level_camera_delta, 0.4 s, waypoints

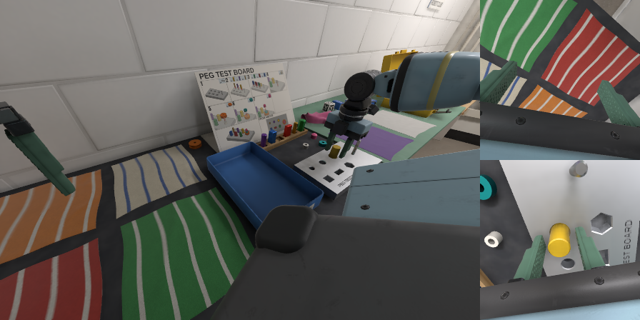R 325 315 468, 0 100 2, 55 2 -83, 42. L -230 129 80, 0 100 0, -58 0 -81, 110. Base. Head -54 37. Camera 368, 0 60 80, 100 0 0

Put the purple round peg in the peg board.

R492445503500500500500 L500500500 E501500
